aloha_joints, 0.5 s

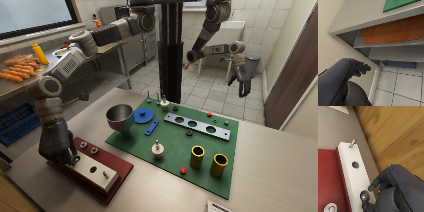R joints 70 79 -92 47 103 -48 -34, 558 -571 903, 0 -1 -100, 100 5 0, 12, tips 15 28 124, 15 66 126, 7 44 74, -10 40 66, -21 39 59. L joints 18 -23 9 130 17 -78 -25, 302 268 834, -9 0 -100, -100 0 9, 96, tips 15 12 123, 21 -106 124, 4 -106 125, -13 -107 122, -28 -104 102. Torso joints 591. Base. Camera 898 -341 1321, -76 17 -63, 26 96 -6
[0.318, -0.404, 0.159, 2.267, 0.302, -1.361, -0.438, 1.00, 0.015, 0.012, 0.123, 0.021, -0.106, 0.124, 0.004, -0.106, 0.125, -0.013, -0.107, 0.122, -0.028, -0.104, 0.102, 1.224, 1.383, -1.612, 0.822, 1.802, -0.840, -0.594, 0.13, 0.015, 0.028, 0.124, 0.015, 0.066, 0.126, 0.007, 0.044, 0.074, -0.010, 0.040, 0.066, -0.021, 0.039, 0.059, 0.591, 0.000, 0.000, 0.000]

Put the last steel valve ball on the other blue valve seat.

[0.319, -0.401, 0.163, 2.265, 0.306, -1.363, -0.442, 1.00, 0.015, 0.012, 0.123, 0.021, -0.106, 0.124, 0.004, -0.106, 0.125, -0.013, -0.107, 0.122, -0.028, -0.104, 0.102, 1.234, 1.407, -1.604, 0.848, 1.796, -0.859, -0.567, 0.13, 0.015, 0.028, 0.124, 0.015, 0.067, 0.125, 0.006, 0.044, 0.074, -0.010, 0.040, 0.065, -0.021, 0.039, 0.059, 0.591, 0.000, 0.000, 0.000]
